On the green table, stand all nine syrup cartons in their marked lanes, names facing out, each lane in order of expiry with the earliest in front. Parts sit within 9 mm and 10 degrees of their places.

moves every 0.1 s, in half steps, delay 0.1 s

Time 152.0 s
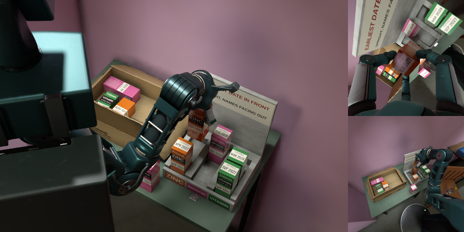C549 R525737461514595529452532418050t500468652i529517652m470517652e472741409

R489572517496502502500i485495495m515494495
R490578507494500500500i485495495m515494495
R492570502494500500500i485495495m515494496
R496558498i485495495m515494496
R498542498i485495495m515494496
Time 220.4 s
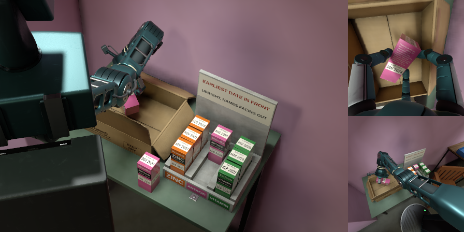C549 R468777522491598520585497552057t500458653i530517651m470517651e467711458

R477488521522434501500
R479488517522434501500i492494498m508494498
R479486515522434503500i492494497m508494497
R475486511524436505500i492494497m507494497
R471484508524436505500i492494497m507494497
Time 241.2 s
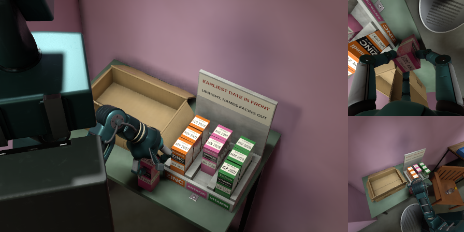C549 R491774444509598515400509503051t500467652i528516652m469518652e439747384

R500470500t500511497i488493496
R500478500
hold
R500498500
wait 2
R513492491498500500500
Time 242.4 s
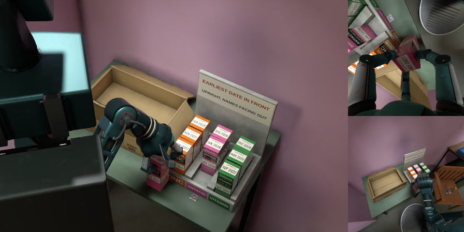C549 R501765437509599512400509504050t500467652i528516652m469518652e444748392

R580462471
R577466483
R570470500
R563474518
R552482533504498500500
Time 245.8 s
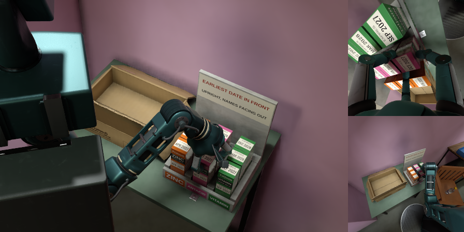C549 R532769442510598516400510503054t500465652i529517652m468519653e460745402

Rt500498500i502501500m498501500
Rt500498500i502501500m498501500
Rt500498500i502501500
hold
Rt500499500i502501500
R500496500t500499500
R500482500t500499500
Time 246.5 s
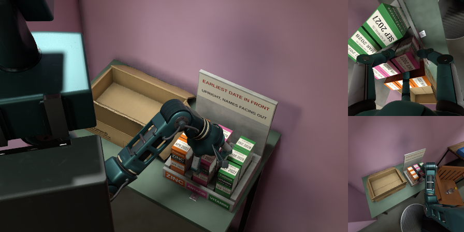C549 R532769442510598515400509503060t500462652i532519652m466520653e460745402

R500466500i501501501
R498454500496498498500
R496448500492496492500t500497500i503502500m498501500
R492448502485494481500t500491500i507504500m493504500
R488450501476490468500t500486500i512507500m489507500
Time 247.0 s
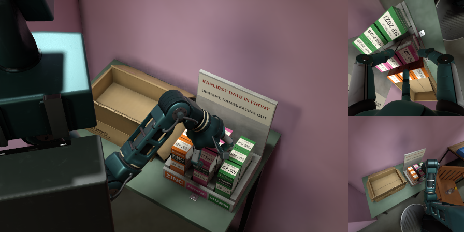C549 R531758442514598512401514500064t500460652i535520652m465520653e462744406

R482456501466486458500t500483500i515509500m485508500
R480462501463484450500t500482500i516509500m484509500
R480468499463484450500t500482500i516509500m484509500
R480470497463484452500t500482500i516509500m484509500
R482474497468486460500t500482500i516509500m484509500
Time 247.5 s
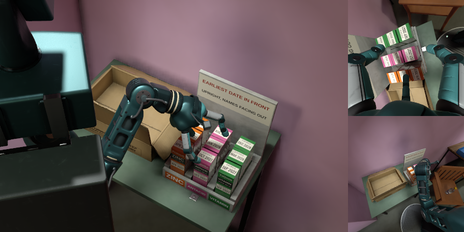C549 R528747442553584487416550478114t500434653i556532653m444532653e450747401

R486480497474488466500t500485500i514508499m485508499
R492486498481492477500
R494490500487494483500t500495500
Rt500499500i502501500
R500500500498500498500
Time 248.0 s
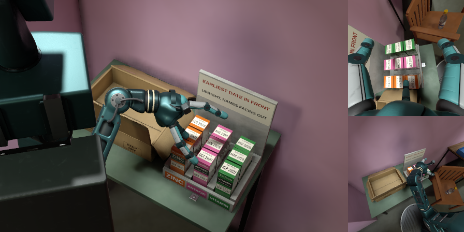C549 R525742441573565478433563460148t500415653i572542652m427542652e445747395

R500500500
hold
hold
hold
hold
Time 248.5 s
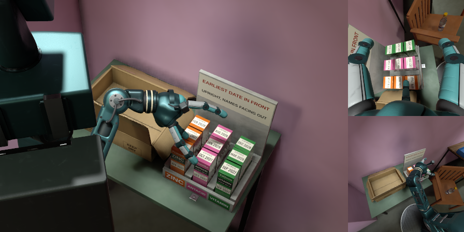C549 R525742441573564478433563460148t500416653i573542652m427542652e445747395

hold
hold
hold
hold
hold
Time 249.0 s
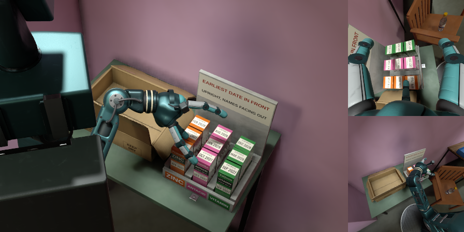C549 R525742441573564478433563460148t500416653i573542652m427542652e445747395

done
